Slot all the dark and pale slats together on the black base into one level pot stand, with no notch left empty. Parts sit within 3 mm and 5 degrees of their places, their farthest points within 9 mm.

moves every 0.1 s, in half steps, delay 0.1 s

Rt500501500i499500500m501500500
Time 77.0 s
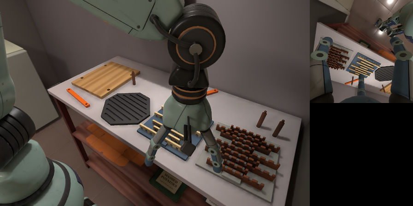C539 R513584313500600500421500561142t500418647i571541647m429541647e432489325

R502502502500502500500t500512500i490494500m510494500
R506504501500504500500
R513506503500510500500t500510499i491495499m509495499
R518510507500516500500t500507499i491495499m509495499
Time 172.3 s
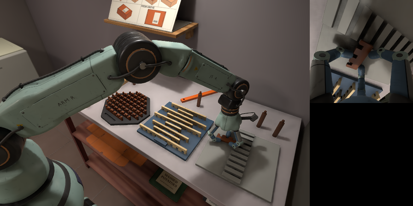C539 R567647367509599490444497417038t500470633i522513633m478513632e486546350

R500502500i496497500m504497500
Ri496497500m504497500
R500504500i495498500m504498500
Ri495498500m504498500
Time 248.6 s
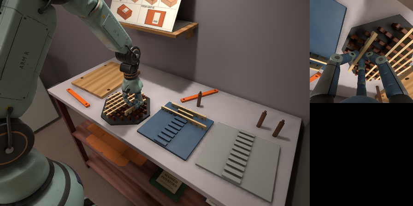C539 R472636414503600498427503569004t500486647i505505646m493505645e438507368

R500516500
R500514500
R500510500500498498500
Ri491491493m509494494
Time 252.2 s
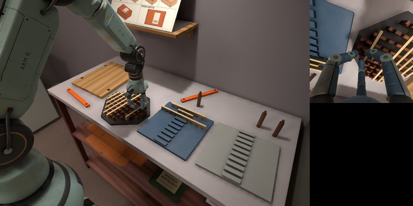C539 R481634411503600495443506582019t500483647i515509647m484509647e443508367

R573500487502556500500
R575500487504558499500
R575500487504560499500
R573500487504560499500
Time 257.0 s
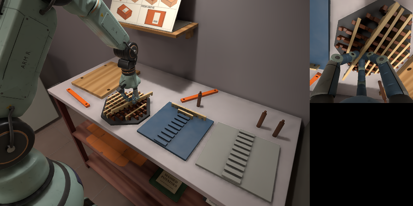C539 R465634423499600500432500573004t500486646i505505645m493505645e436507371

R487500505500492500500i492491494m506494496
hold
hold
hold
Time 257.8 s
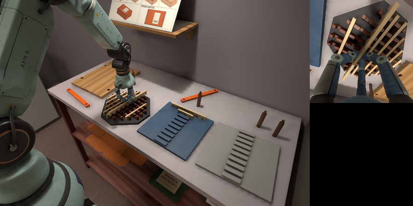C539 R463636423504600496427505569004t500486646i505505645m493505645e434508373

R500514500
R500514500
R500510500
hold
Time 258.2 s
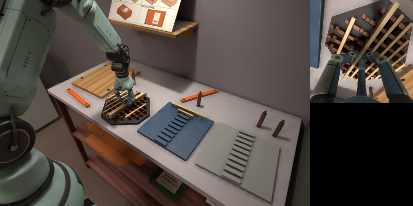C539 R463639423505600496427506568004t500486646i505505645m493505645e434510375

Rt500511495i493490495m506493496
R500502500
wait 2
Rt500506497i497495497m503497498
R500500500t500501500i500501500m500501500
Rt500498500i502501500m498501500
R500500500t500496500i504502500m496502500
R500492500m497501500
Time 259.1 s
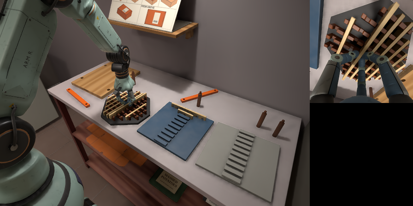C539 R463639423505600496427506568007t500485647i506506646m492506645e434510375

R502484500
R502482500t500501500i505502501m498501501
R502486498i505502501m497501501
R509490492498502500500
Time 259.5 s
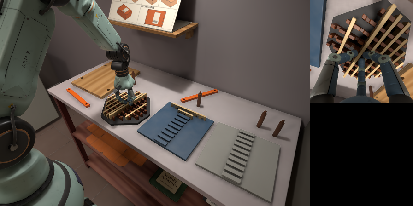C539 R463636423505600496427506568014t500482647i510508646m489507645e434508373

R518496486m498501501
R514502491498502500500i502500500
R505508497
R500514500m499500500
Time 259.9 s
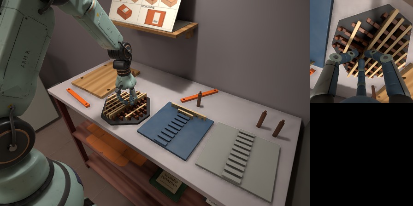C539 R465635421505600495428507569017t500483647i514509647m486508646e435508372

R500518500
R500520500
R500518500
hold
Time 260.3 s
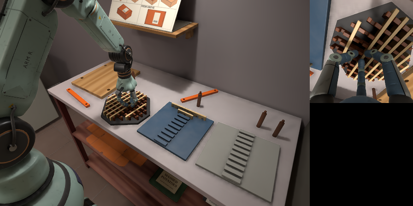C539 R465639421505600495428507569018t500483647i515508646m486508646e436510374

R500510498m499501501
Ri500501501
hold
Rm499502502
R500502500i501501502
R502496500m499503502
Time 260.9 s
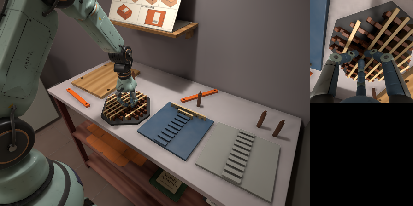C539 R465639421504600495428506569017t500483647i514508646m485508646e436510374

R506486499500504500500i501501502
R514478497500508500500m499501501
R531478494500518500500i500500499m500499499
R549484490502532500500
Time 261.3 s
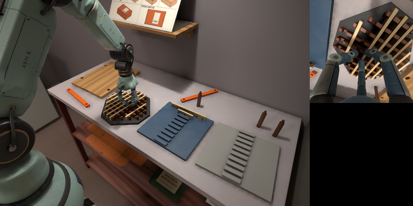C539 R469635421504600495433506574019t500483647i515509648m485510647e437508372

R567492486502544502500
R582496483502552502500
R590500481502556500500
R594500481502560500500
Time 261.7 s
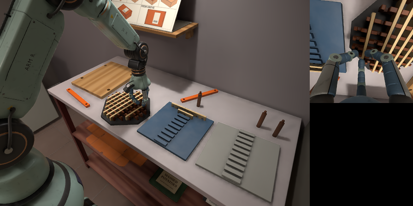C539 R483634418502600496460505591019t500483647i515509647m485509646e442510370

R594500481504560499500
R592500481504558499500
R592502481502558500500
R592502481502558500500
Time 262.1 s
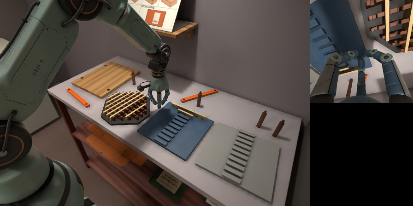C539 R506634413500600498509502600019t500483647i515509647m485509646e455517368

R592500481504558499500
R590500481504556499500
R578508484502550500500
R567516486502542498500
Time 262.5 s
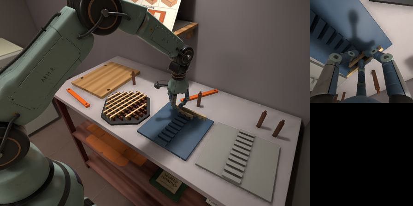C539 R523634410499600500545501589019t500483647i515509647m485509646e463523367

R545516491502528498500
R527510494502518498500
R514504497
R504502499500502500500
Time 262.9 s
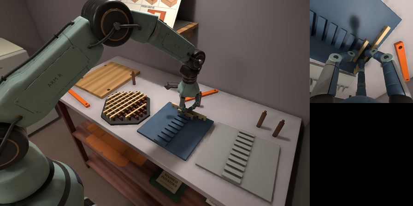C539 R532637408500600501562499578019t500483647i515509647m485509646e469530366

hold
hold
R498508500
R498518502
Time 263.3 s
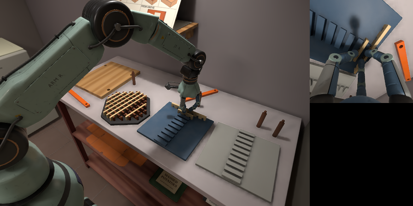C539 R532637408499600501562500578019t500483647i515509647m485509646e469530366

R500522502
R500522500t500506500i496497500m504498500
R500516500
R500508500t500506500i495497500m504498500
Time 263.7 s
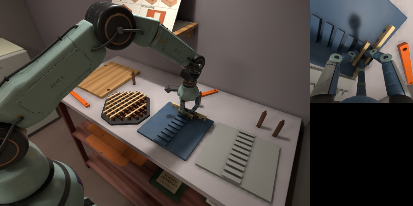C539 R532642408499600501562500578013t500486648i513507647m487508647e470533367

Rt500501499i495497500
Ri495497500m499500500
Ri494496499
Rt500501499i494496499
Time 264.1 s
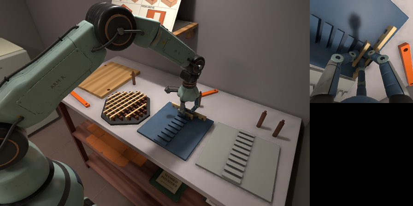C539 R532642408499600501562500579010t500485647i509506648m488507647e470533367

Rt500504498i496497497m503498498
Rt500508496i493494495m508495496
R500498500t500512495i490492493m512493494
R498486500500498500500t500512495i490491493m510493495
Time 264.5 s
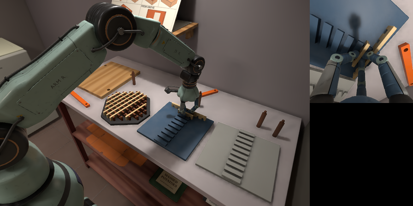C539 R532642408499600501562500579006t500486647i506506646m491506645e470533367

R494474501500496500500i491491493m507494496
R484464501500488500500m506494496
R469460500500476500500
R451470502500462500500
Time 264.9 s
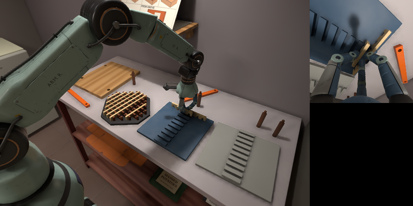C539 R528635408500600501554499584004t500486647i505505646m493506645e467527366

R435488503500452500500
R425498503498444500500i492490493m505493496
R421498502498438500500
R419498502500438502500
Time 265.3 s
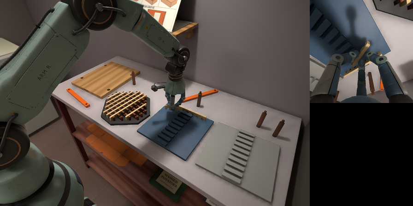C539 R513633409500600500515500599004t500486647i505505646m493505645e458518365

R421500502500440502500t500512494i493490494
R419500504500438500500
R423500504500440500500
R421500504500440502500
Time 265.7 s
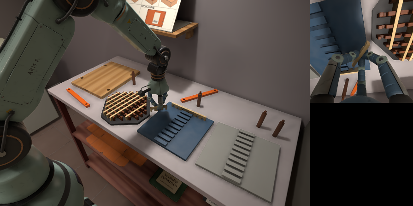C539 R496633409500600501470499595004t500486647i505505646m493505645e449511365

R421500502498440502500i494489495m504493497
R427502503498444500500
R442506504500456500500
R460506502500470502500
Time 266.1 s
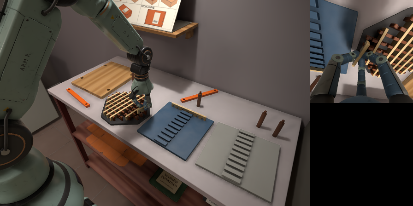C539 R481634410500600500437500578004t500486647i506505646m493505645e443507365

R478504501500480502500
R490502500
hold
hold
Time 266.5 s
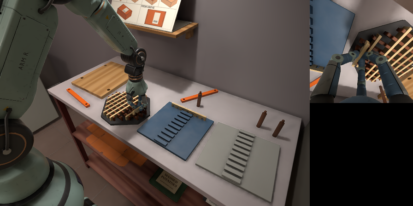C539 R477634410499600500428499569004t500486647i506505646m493505645e441506365

Rt500513493i495489494m503493497
R500500500500500498500
R500504500494500493500
R500508500491500487500
R498514502494500491500
